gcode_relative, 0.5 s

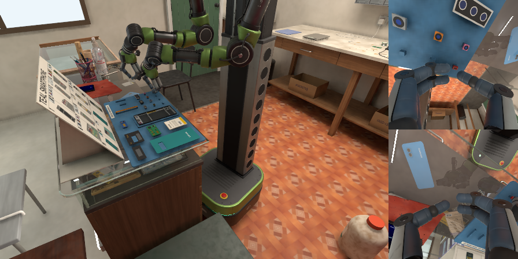R 361 -373 52, 0 0 -100, -36 93 0, 11, tips 0 -15 130, 12 14 130, -12 14 130. L 331 -226 22, -13 -15 -98, 4 -99 14, 11, tips 0 15 129, 12 -13 130, -12 -13 130. Base. Camera 862 657 501, -54 -60 -59, -73 69 -3

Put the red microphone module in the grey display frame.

T2 G91 G1 X-0.3 Y-0.6 Z-1.9 A0.0 B0.0 C0.0 S11.3
